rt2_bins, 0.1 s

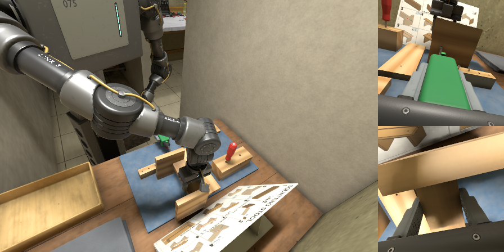R 565 -17 90, 0 -2 -100, -44 -90 2, 55. L 304 104 82, 90 -43 1, -43 -90 1, 42. Base. Camera 712 -336 723, -38 63 -68, 81 58 9

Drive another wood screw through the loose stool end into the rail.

0 128 128 128 128 128 128 151 128 128 128 128 128 128 180 128 128 128
